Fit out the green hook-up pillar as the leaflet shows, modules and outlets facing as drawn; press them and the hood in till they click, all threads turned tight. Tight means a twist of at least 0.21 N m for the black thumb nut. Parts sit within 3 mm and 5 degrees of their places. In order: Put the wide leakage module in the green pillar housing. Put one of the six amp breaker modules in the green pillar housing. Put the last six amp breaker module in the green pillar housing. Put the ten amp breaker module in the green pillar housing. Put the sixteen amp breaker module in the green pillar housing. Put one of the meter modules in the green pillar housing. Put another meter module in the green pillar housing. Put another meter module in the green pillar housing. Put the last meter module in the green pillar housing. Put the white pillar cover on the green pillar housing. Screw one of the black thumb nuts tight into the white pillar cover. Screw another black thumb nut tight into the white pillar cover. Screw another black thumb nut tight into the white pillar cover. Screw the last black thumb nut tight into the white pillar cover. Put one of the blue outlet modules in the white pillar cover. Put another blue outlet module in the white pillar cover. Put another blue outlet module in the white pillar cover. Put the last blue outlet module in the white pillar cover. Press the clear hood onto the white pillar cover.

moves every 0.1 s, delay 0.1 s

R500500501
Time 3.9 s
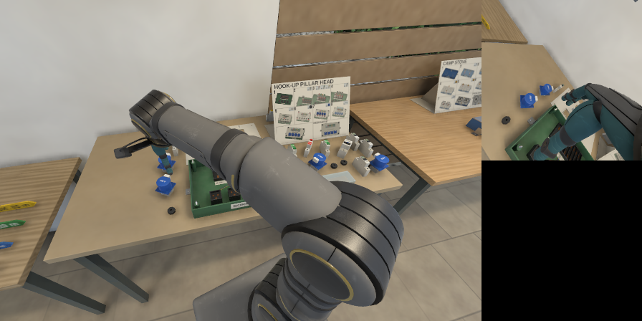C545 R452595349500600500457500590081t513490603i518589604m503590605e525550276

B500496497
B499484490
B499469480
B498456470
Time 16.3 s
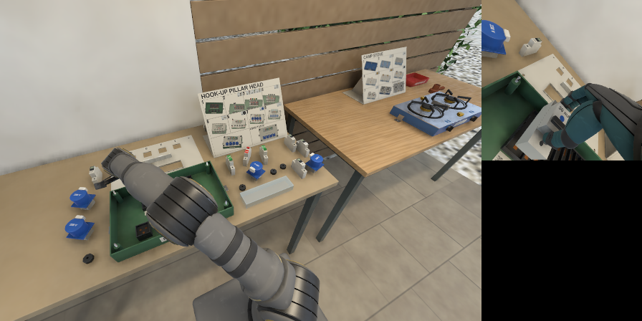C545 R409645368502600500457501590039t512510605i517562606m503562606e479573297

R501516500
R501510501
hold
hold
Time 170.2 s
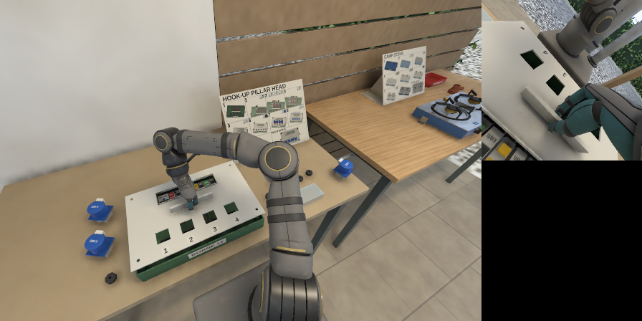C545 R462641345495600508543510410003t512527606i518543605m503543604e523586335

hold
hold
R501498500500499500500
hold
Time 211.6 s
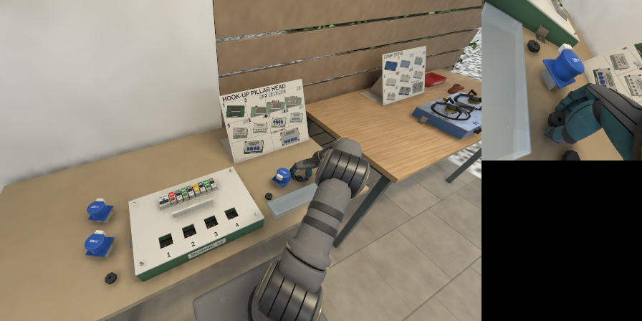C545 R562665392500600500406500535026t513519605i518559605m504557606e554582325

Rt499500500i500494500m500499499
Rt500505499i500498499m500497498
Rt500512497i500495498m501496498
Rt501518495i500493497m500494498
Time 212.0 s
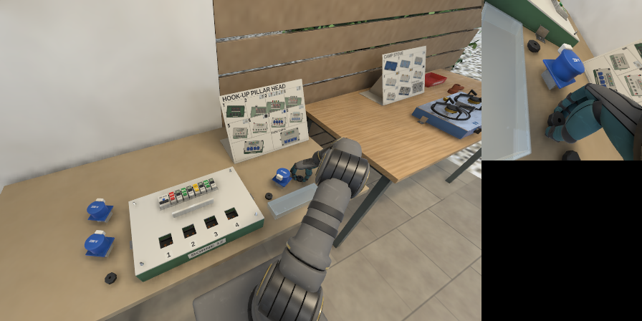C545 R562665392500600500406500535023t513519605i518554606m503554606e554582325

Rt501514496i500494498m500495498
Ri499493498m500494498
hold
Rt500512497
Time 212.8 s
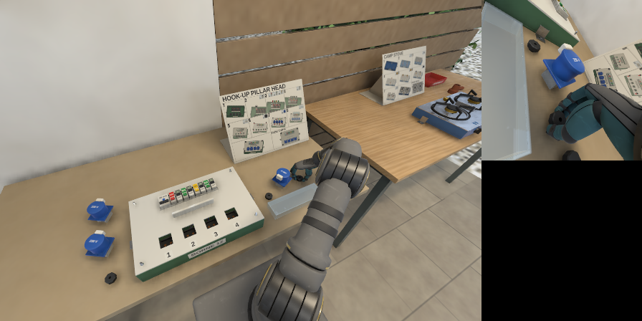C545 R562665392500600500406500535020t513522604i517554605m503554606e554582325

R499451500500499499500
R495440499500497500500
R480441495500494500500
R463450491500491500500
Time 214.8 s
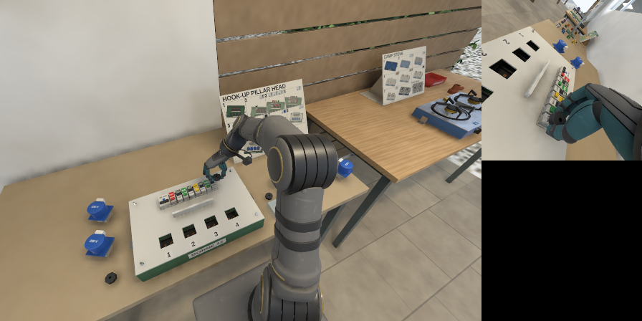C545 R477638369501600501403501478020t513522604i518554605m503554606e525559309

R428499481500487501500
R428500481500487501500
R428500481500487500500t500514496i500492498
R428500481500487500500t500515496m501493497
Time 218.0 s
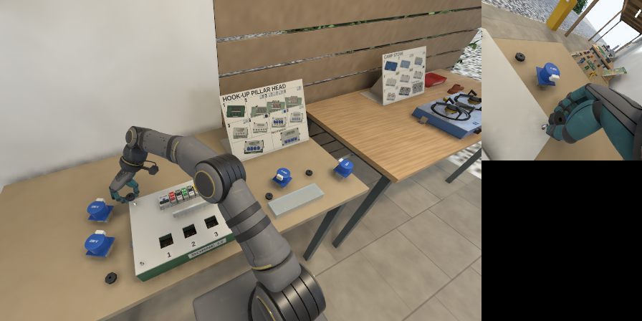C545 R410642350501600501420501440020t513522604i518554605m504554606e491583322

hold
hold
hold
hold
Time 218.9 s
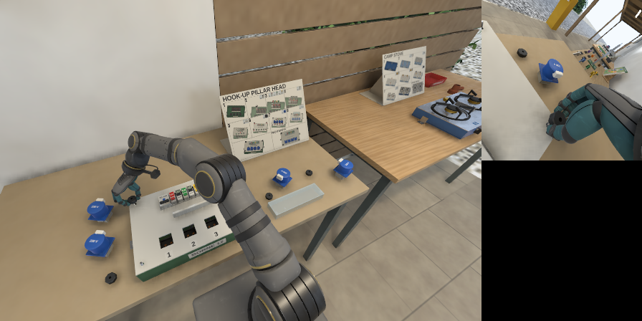C545 R410646350500600501420501440020t513522604i518554605m504554606e491583323

R501506500
R501506500
R501506500
hold
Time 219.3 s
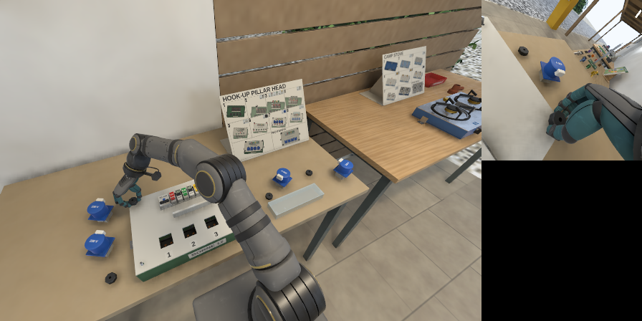C545 R410648350500600501420501440020t513522604i518554605m504555606e491584323

R501503500
R501501500t502513497m500493498
Rt502515496i499493498m500492497
Rt502516495i499492497
Rt502517495i499491497
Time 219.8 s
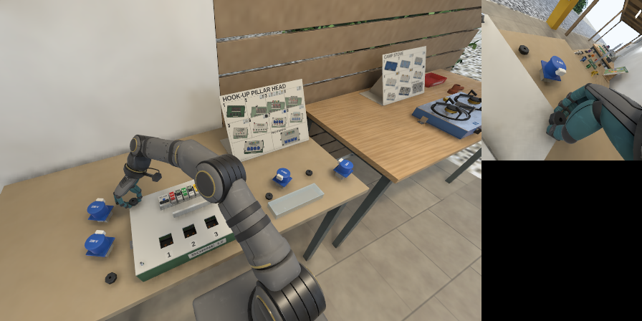C545 R410649350500600502420501440020t513522604i518554605m503554606e491584323

Rm501492497
R500500500500504500500
R500500501500511501500
R500500500500523501500
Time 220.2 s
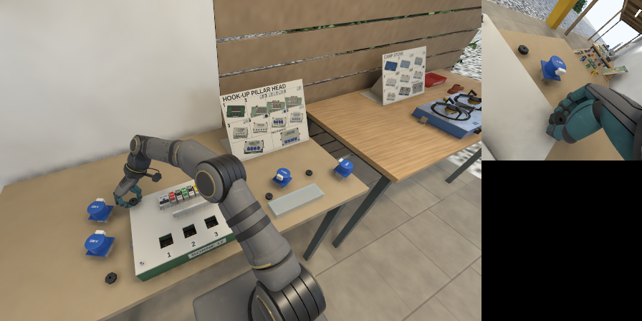C545 R410649350500600502418501442019t513522604i518553605m504554605e491583323

R500500500500535501500t501514496i499493498e511469482
R500500500500544501500t501516495i499492498
R500500501500548501500t501517495
R500500501500542501500
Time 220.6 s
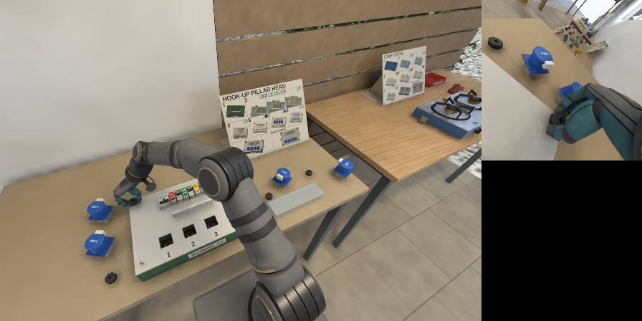C545 R409648350500600502403500474019t513521604i517553605m504554605e494575319

R501500501500527501500
hold
R501500501500505500500
hold
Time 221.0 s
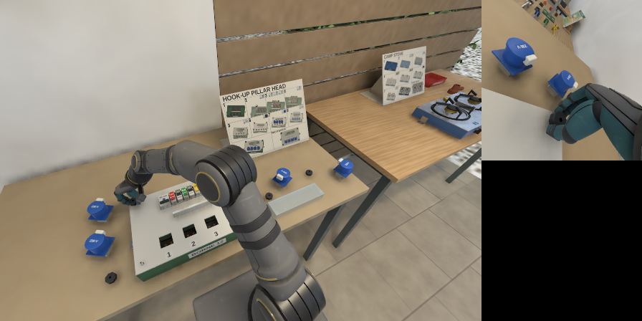C545 R409648350499600502400499504019t513522604i517554605m504554606e495569312

hold
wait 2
R501498502499500500500t501509498i500496499m500496499
R501497503498500500500t499500500i500499500m500499500
R499497503t500499500i500501500m500501500
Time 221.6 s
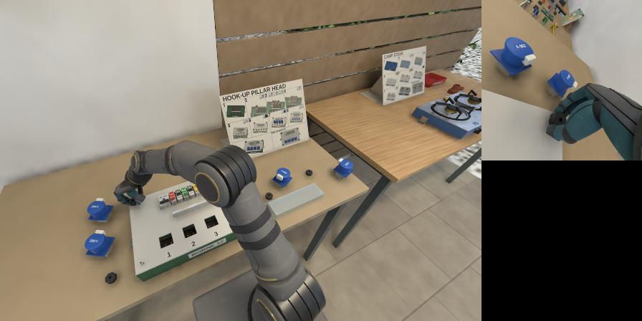C545 R409648350500600502400500505020t513522604i517554605m504554606e495569311

R495497502t500498500i500501500m500502500
R490498495t500498500i500502500m500502500
R485499488t499498500i500503500m500503500
R479499488t499495499i500509500m500510499
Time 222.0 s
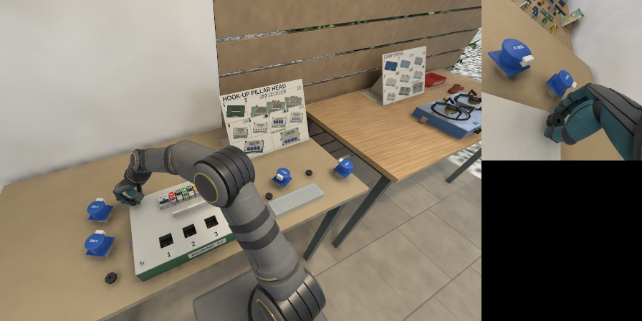C545 R408648350500600500400500505027t514516605i518555605m503556606e494570312

R475499492t500497499i500509500
R476499505
R481500515t499505500
R492500524t497508500
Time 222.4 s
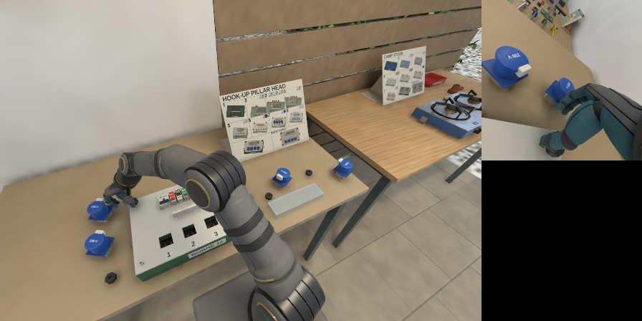C545 R401648348500600500400500505047t515505604i518564605m503565605e490572311

R504500527t493508500
R517500523t491507500
R526501514t489499500
R527502498t489492500
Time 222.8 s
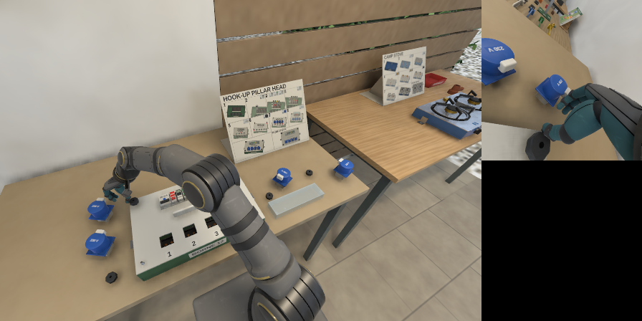C545 R400647354500600500400500505032t518522603i518565605m503566605e489576314

R520502484t493488501
R508500476t497490500
R496499476t500493500
R485499483t503496500
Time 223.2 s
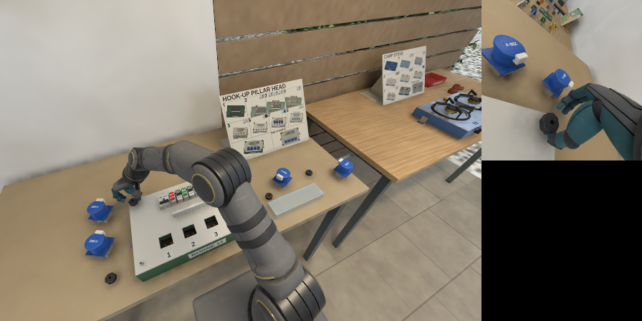C545 R407648352500600500400500505041t506512604i518565605m503566605e493571313

R478500492t505499501
R477500504t507504501
R480500515t505508501
R491500524t501512500
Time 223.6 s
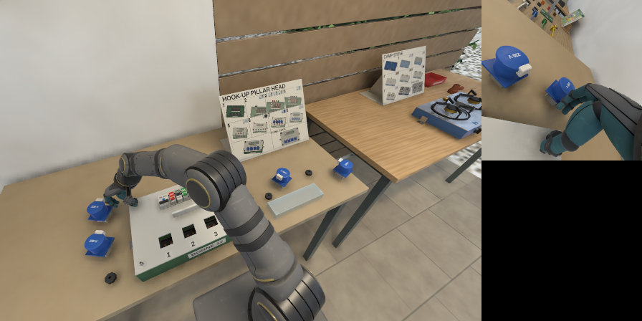C545 R401648348500600500400500505052t513501604i518565605m503566605e489572311

R504500528t495514500
R517501524t490513500
R526501516t486507500
R527502501t486496501
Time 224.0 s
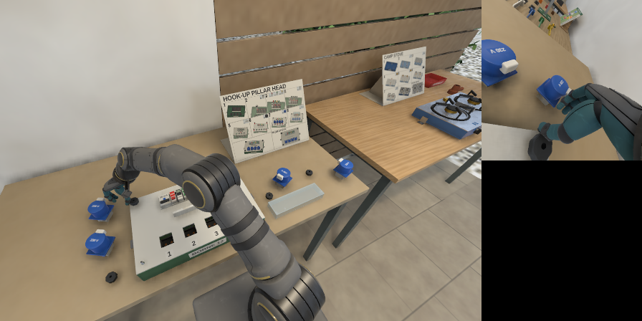C545 R400648354500600500400500506032t523521603i518565605m503566605e489575314

R521502486t490489501
R508501477t495486501
R496500475t500487501
R485500481t505491501
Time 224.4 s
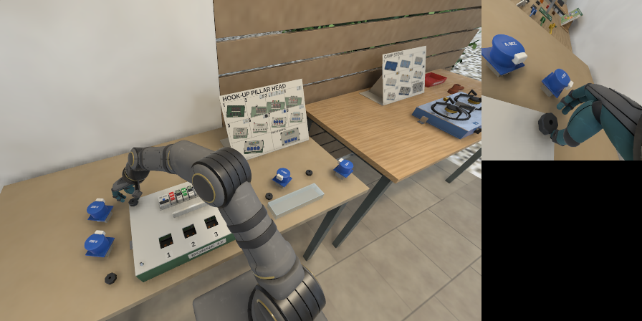C546 R406648352499600501400499505036t503517603i518565605m503566605e493571313

R478500490t509496501
R477500504t511503501
R480500514t509509501
R491501524t503513500
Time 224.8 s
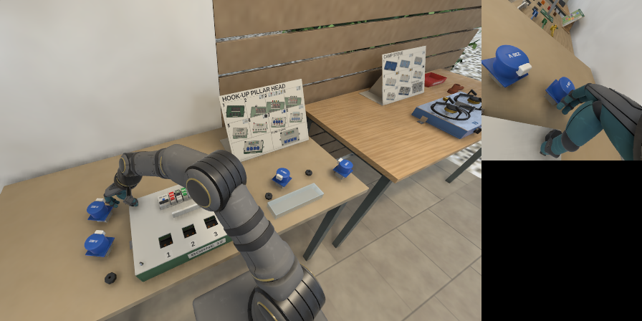C545 R401648348500600500400500505054t512500604i518565605m503566605e489572311

R504501527t497514500
R517501524t494513500
R525501516t489508500
R527502503t487498501
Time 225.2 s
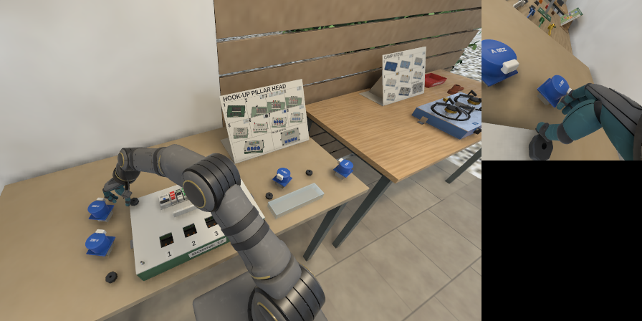C545 R400648353500600500400500505034t527519603i518565605m503566605e489576314

R523502488t487488503
R511502479t487480504
R500502475t492473504
R489503479t499469504
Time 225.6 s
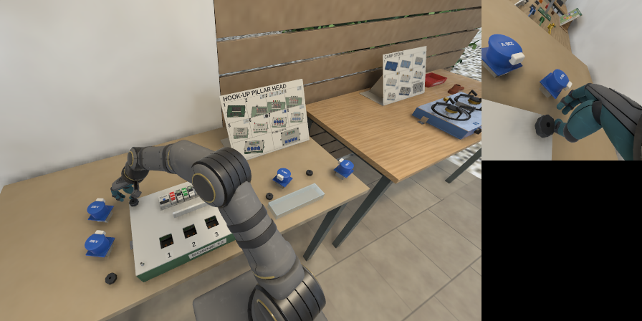C546 R406648352499600501400499505020t506534600i518565605m503566605e493571313

R482503486t508469503
R481503498t517474503
R484502508t525484503
R492501516t529496504
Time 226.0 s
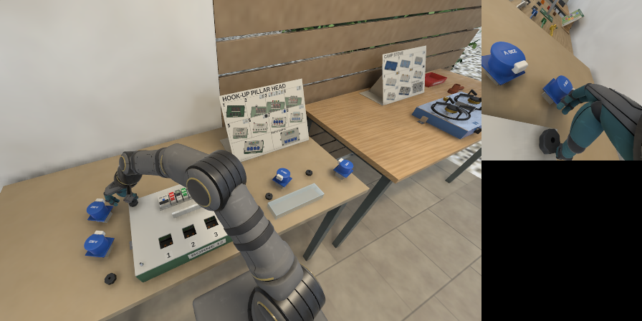C546 R401648349500600501400500504052t490501600i518565605m503566605e490573312

R502502519t527504504e496509507
R514502514t526510502
R521502506t521513501
R522501494t516514500
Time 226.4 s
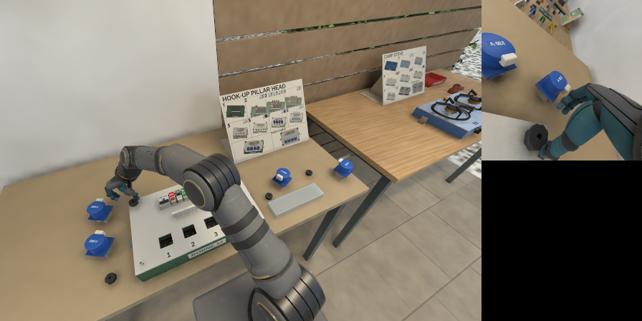C545 R401648355500600501400500504056t512497604i518565605m503566605e488576314

R517500482t510512499
R506500476t507511499
R495499475t502510499
R484499481t493504501
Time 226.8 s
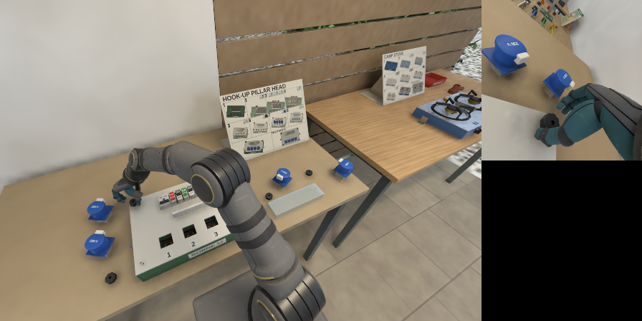C545 R406649351499600500400499505041t526512603i518565605m503566605e492571312

R477498490t489500501
R476498504t489498501
R480499518t492499500
R493499527t496499500
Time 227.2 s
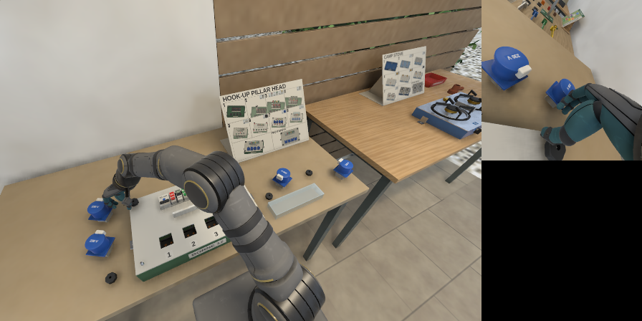C545 R400648347500600500400500505039t517514604i518565605m503566605e489572311

R507499530
R522497524t498499500
R532496513t497497500
R533498495t498495500
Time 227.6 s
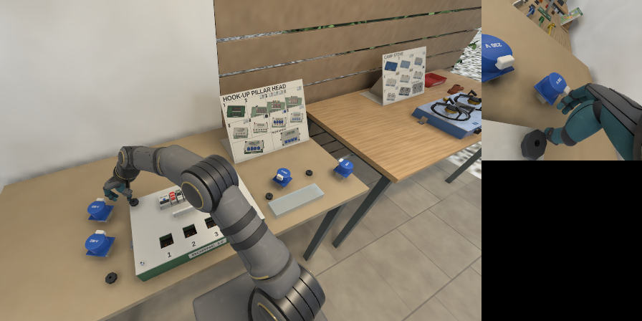C545 R400648355500600500400500505037t514516604i518565605m503566605e488577314

R527501481t500498500
R518503481
hold
R504501495t500501500
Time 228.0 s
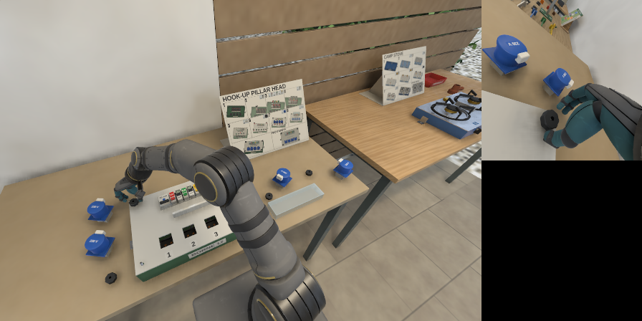C545 R409648352499600500400499505041t512512604i518565605m503566605e494570313

hold
hold
hold
R497500501
R492500500
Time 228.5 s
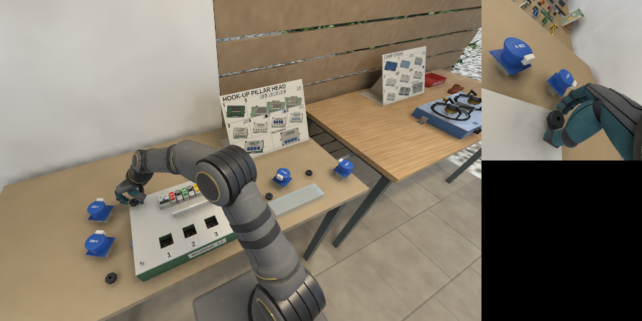C545 R410649351500600500400500505040t512513604i518565605m503566605e495569312

R488500494
R485500487
R481500488
R477500493
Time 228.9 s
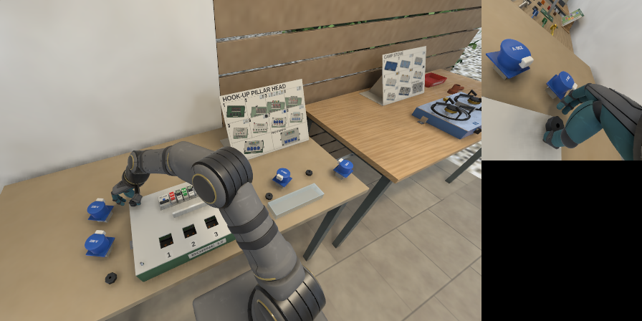C545 R406649349500600500400500505042t512511604i518565605m503566605e493570312

R477500505t501505500
R481499516t500508500
R492499526t497509500
R504498530t494507500
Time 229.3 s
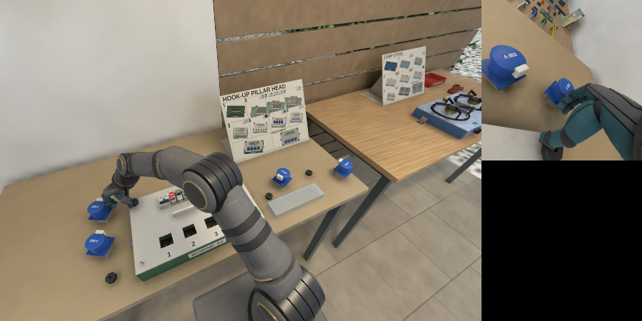C545 R400649349500600500400500505043t518510605i518565605m503566605e488574312

R519496525t492502500
R529495514t493498500
R530497496t497496500
R526501482t500496500
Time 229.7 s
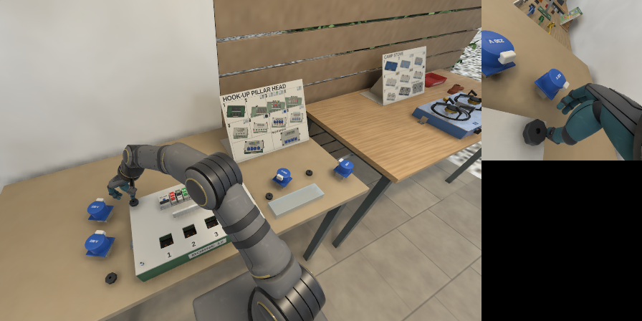C545 R403648356500600500400500505035t512518604i518565605m503566605e490575314

R518503481t502496500
hold
hold
hold
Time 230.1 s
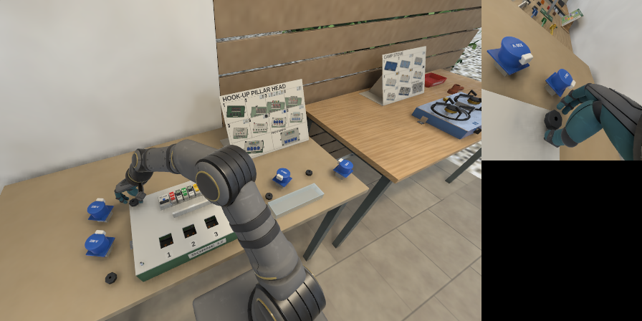C545 R409648351499600500400499505040t512514604i518565605m503566605e495569313

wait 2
R496500501
R492501500
R488501493
R485500487
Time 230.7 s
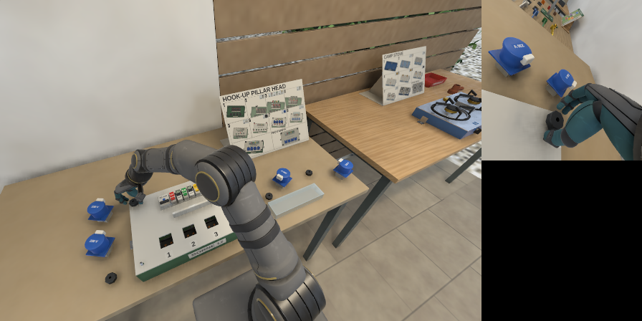C545 R408649351500600500400500505040t513513604i518565605m503566605e494570312

R481500487
R477500493t501503500
R477500505t501506500
R482500516t500508500
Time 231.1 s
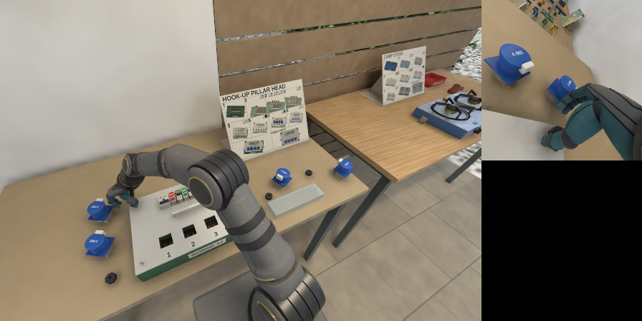C545 R403649348500600500400500505046t513507605i518565605m503566605e491571311

R492499526t497509500
R504498530
R519496525t492502499
R529495514t492497500
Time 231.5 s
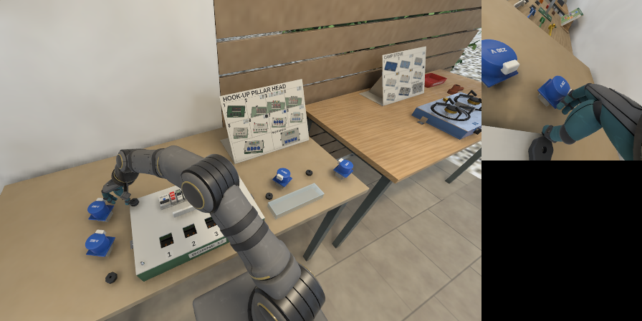C545 R399648353500600500400500505034t517519604i518565605m503566605e488576314

R530497496t496496500
R526500483t500496500
R518502481t502497500
hold
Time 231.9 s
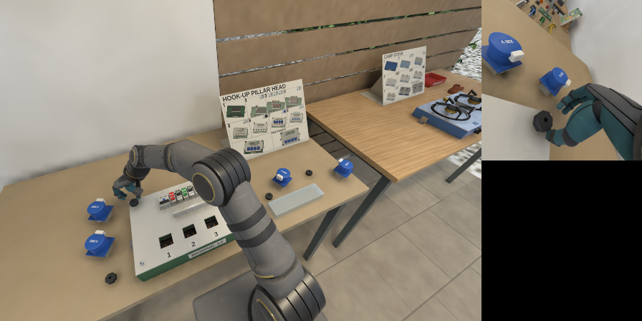C545 R407648354499600500400499505038t510515604i518565605m503566605e493572314

hold
Rt501499500
hold
hold
Rt500505500i500495500m500495500
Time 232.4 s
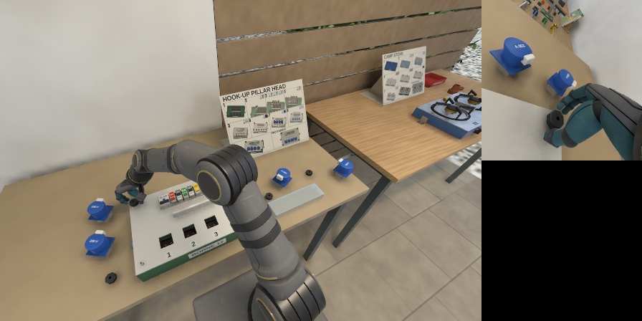C545 R410648351500600500400500505040t512513604i518565605m503566605e495569312

R500500501500501500500
Ri500495500
R500499500500502500500t500504500i500495500m500495500
R501499500500503500500t500503500i500495500m500495500
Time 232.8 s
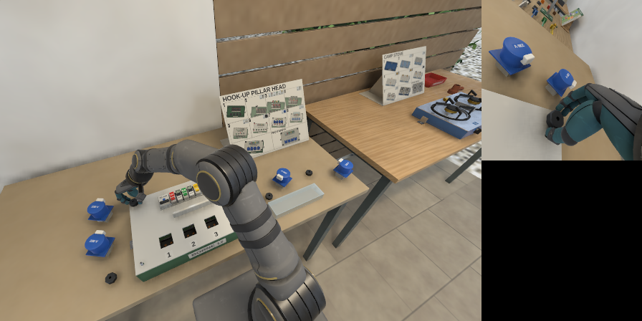C545 R410648351500600500400500505030t513518604i518560605m503561605e495569312

R501499500500504500500t500503500i500495500
R501500500500508500500t500504500i500495500m500495500
R501500501500513500500t500504500i500499500m500495500
R501500500500523500500t500499500
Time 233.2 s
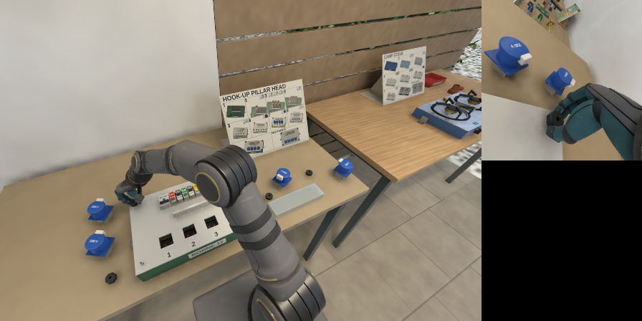C545 R410648351500600500401500511023t512521604i518556606m504556605e495569311

R501500500500532500500t501500500i500498499m500499500
R501500500500539500500t502510498i500490498m500498499
R501499500500542500500t503521494i499485496m500494498
R501499501500544501500t503528490i499481493m500491496
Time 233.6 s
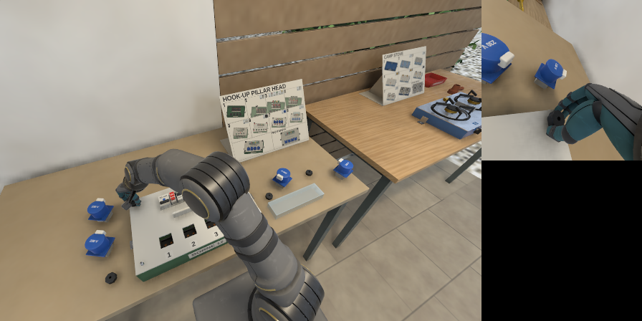C545 R410649351501600500413501549020t512522604i518555606m503555605e490565300

R501499501500544501500t503526490m500490496e465510443
R501498502501544500500t503526490i499481493m501489496
R501498502501544500500
R501497501501544500500t504526490
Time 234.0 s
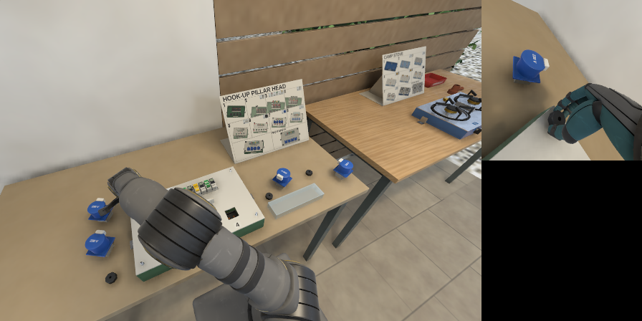C545 R410649351500600499440501580019t511523604i520554605m504555605e482567287

R501497501501545500500t505526490
R502497501501545500500
R502498501501544500500t508526490i496484494m500488495
R502498501501544500500
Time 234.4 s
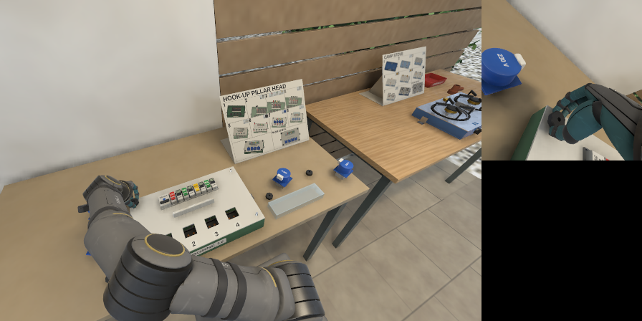C545 R410649351499600499484501599018t509523604i521552605m504556606e472577275

R502498500501544499500
R503498500500545499500t510527490
R503498500500543499500
R504498499500536499500t512527489
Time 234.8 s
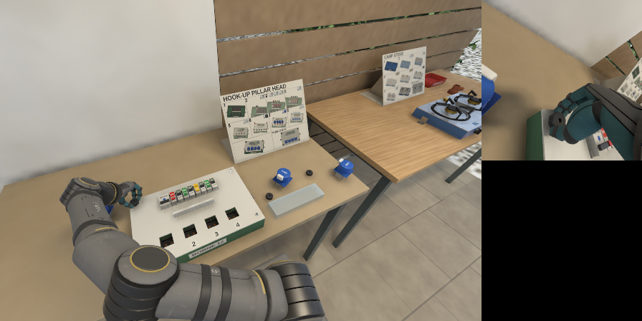C545 R409649351499600500537500593019t507523604i518552605m505556606e464592277

R504498499500527500500
R504498499500521500500
R504498499499517500500t514527489m499486494
R502499499500497500500
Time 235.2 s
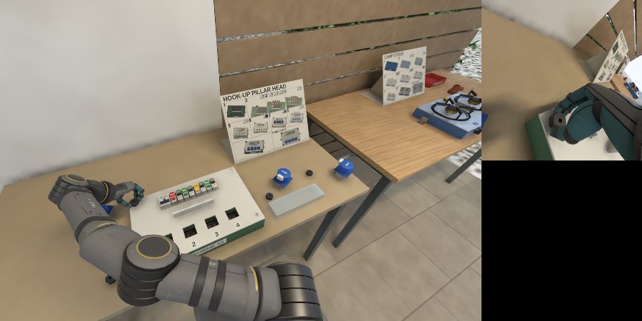C545 R409649351499600501559500581018t507523604i519552605m504557606e463598285

Rt516527489
hold
hold
hold
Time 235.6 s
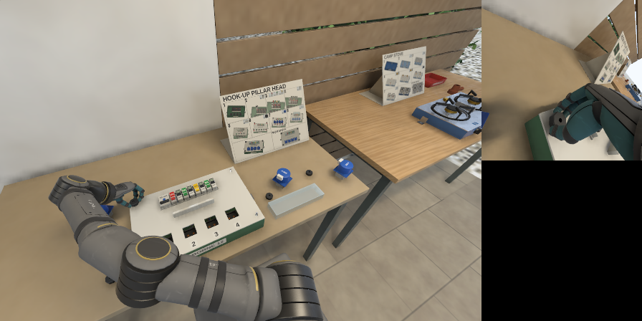C545 R409649351499600501553500585018t509523604i518552605m502556606e463596282

R502498500t510518494i499489496m501491497
R502497500t502504499i500497499m500498499
Rt499499500i500501500m500501500
R502496500t500499500i499502500m500501500
R502494500t500498500i499502500m500502500
R502491500t500498500i499502500m500502500
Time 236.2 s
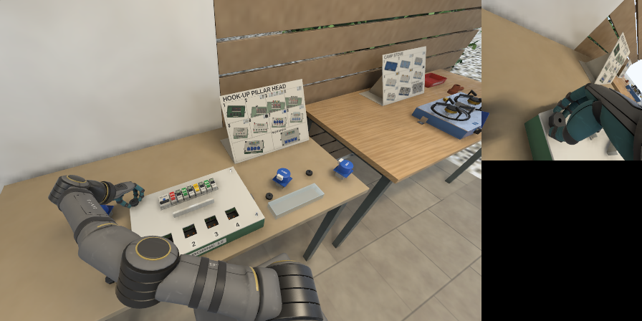C545 R409648351499600501553500585022t509521604i519554606m502558606e463596282

R501483500t501494500i500507500m500506500
R501477500t503491500i499512499m501508499
R501479500t503493500i499510499m501506499
Ri499505499
